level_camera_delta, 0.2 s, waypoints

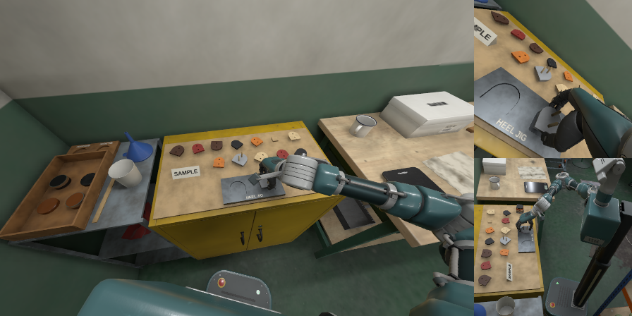R 110 507 308, 0 100 0, -20 0 98, 49, tips 15 16 124, 24 80 125, 6 80 125, -10 42 56, -22 42 51. Base. Head 12 51. Camera 558, 0 78 63, 100 0 0

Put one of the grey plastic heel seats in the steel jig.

R500500497500504499485t503529493i498484497m500485496r499500500l500500500 B500500500
